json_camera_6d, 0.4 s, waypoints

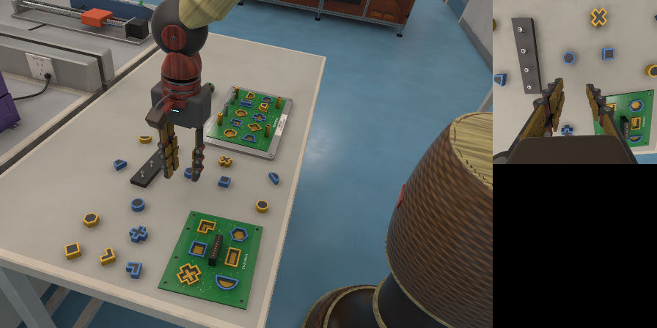R -125 8 683, -10 75 66, 95 27 -16, 40. Camera 531, 11 -75 -65
{"arm": {"position": [-0.125, 0.008, 0.683], "rotation": [0.298, -0.605, 0.738, 0.949, 0.270, -0.161], "gripper": 0.040}}

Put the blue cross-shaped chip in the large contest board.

{"arm": {"position": [-0.188, 0.089, 0.605], "rotation": [0.312, -0.591, 0.744, 0.944, 0.281, -0.173], "gripper": 0.040}}
